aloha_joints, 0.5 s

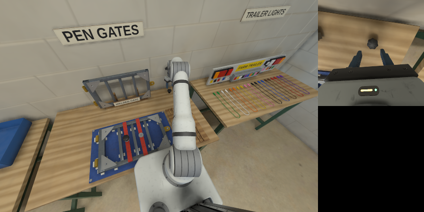R joints 19 63 57 0 60 -32, 734 -229 89, -1 0 -100, 22 -98 -1, 55. Torso joints 599. Base. Camera -3 126 776, 60 -20 -78, -31 -95 0
[0.328, 1.106, 0.992, 0.003, 1.049, -0.553, 0.50, 0.599, 0.000, 0.000, 0.000]

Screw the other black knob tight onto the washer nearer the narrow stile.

[0.331, 1.154, 0.934, 0.003, 1.052, -0.599, 0.50, 0.599, 0.000, 0.000, 0.000]
